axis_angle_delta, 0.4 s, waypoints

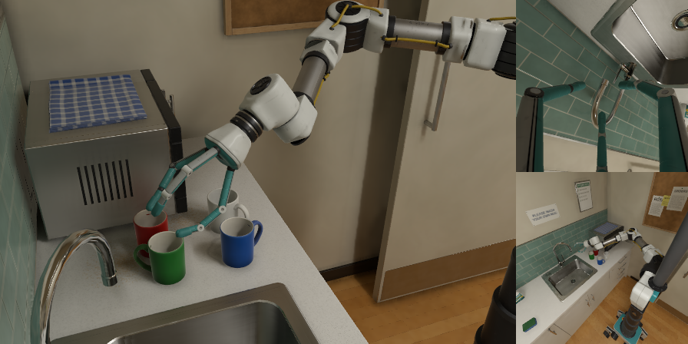R 855 -104 1191, 80 29 -53, -32 95 2, 70, tips 0 -41 200, 36 21 200, -36 21 199. Base. Camera 946 615 1697, -30 -81 -51, -94 34 0

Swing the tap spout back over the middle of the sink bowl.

position: 2.8 1.0 -1.0; rotation: 0.20 -0.95 0.25 10.2; gripper: 7.0; thumb: 0.0 0.1 0.0; index: -0.1 -0.1 0.0; middle: 0.1 -0.1 0.0
base: 0.1 0.0 0.1
